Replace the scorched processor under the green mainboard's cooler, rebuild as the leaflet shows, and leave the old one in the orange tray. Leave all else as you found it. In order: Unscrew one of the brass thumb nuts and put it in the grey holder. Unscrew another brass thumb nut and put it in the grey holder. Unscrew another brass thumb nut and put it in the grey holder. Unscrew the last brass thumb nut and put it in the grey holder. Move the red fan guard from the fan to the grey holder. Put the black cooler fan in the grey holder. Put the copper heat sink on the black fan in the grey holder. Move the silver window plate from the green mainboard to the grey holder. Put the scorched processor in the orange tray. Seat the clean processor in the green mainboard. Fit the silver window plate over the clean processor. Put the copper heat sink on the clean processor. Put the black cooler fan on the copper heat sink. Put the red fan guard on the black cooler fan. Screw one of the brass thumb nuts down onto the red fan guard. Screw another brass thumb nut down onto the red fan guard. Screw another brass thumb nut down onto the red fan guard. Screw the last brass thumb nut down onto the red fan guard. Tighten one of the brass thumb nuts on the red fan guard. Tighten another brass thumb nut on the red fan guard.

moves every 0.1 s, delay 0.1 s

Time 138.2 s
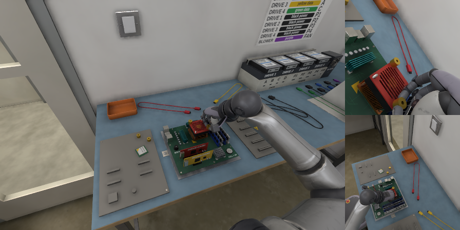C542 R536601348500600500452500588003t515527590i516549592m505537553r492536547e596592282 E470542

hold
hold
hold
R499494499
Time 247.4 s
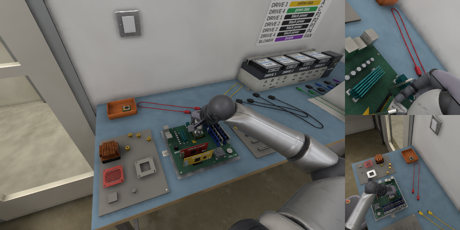C542 R526608350502600496469505595008t513525604i513553605m505537555r491536548e594580290 E470542

R498500499
R498500500501500500500
R498500500502500500500
R498501500502500501500
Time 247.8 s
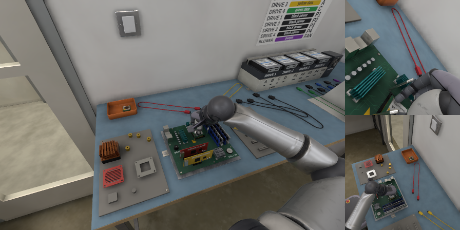C542 R525609350502600496469504595008t513525604i513553605m505537555r491536548e594580290 E470542

R498501499503500501500
R499501499503500501500
R500501498
R500502499
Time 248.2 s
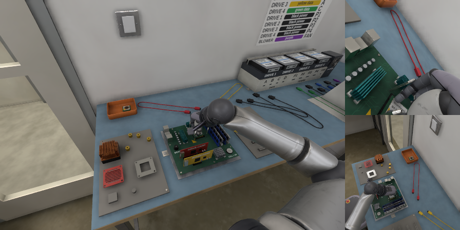C542 R525609350500600499469501595008t513525604i513553605m505537555r491536548e594582289 E470542

hold
hold
R499501499
hold
